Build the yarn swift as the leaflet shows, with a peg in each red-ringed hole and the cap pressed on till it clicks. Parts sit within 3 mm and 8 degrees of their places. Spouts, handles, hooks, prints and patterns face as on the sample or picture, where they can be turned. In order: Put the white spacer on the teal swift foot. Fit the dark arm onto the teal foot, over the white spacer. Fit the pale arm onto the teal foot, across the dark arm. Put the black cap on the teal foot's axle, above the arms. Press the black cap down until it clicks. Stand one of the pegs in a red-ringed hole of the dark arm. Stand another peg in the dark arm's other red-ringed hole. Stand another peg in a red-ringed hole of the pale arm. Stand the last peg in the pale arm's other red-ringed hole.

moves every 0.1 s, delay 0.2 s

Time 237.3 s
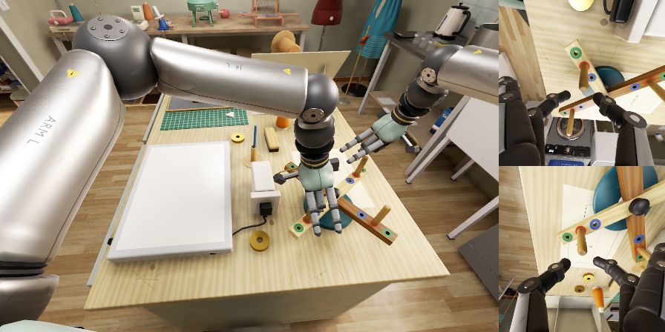C547 R601617380491598519406498466034t500474645i523603629m500525646r477598633e611532291 L547618332522597500491502600034t500526644i523402633m500475646r477398630e457527321 E508546

R514481513 L482481486
R509488509 L487488490i500494494
R504494503 L494494494
Rr500504497 Li500496496
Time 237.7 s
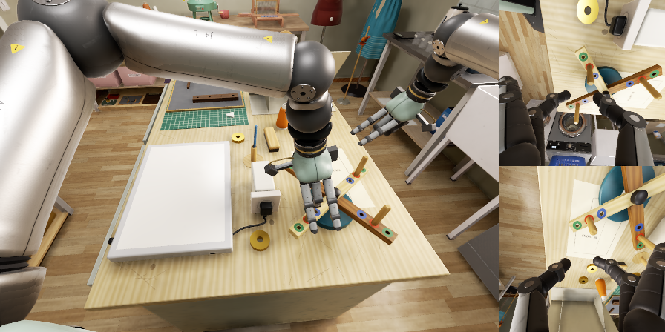C547 R608605386490598519406497466034t500474645i523602629m500525646r477597634e602529296 L540606326522597500491502600034t500526644i523402633m500475646r477398629e450519320 E508546

Li500496496
hold
Rr500504496 Li500496496
hold
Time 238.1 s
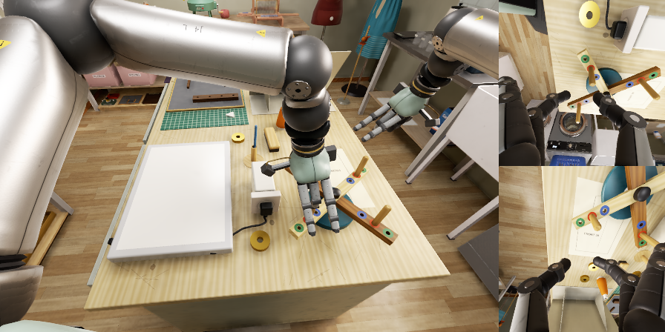C547 R609604387491598519406498466034t500474645i523602629m500525646r477599633e600529298 L539604325522597500491502600034t500526644i523402633m500475646r477398629e449518319 E508546

R497500497r500504497
R497500496r500503498
Rr500503497 Li500496496
hold
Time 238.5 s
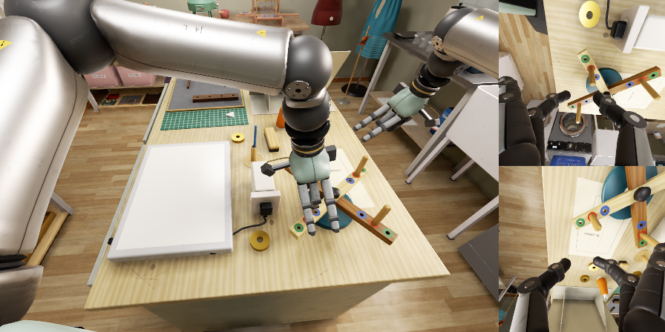C547 R609604387491598519406498466034t500474645i523602629m500525646r477600632e600529297 L539605325522598500491502600034t500526644i523402633m500475646r477398629e449518319 E508546

Rr500502498
hold
Li500496496
hold
